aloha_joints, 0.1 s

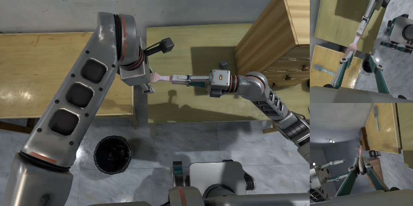R joints 63 -2 -48 98 -134 55 62, 561 256 1017, 18 97 -14, -2 -14 -99, 10. L joints 3 137 23 100 -63 93 -90, 524 359 1106, 10 -20 -97, -99 -9 -8, 56. Torso joints 178. Camera 294 346 1649, 27 -1 -96, -3 -100 0
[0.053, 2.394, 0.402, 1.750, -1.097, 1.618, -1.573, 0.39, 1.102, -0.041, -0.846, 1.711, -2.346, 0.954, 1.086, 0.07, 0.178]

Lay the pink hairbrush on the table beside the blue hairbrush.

[-0.173, 2.462, 0.583, 1.621, -1.165, 1.735, -1.776, 0.39, 1.102, -0.041, -0.846, 1.710, -2.343, 0.953, 1.084, 0.00, 0.178]
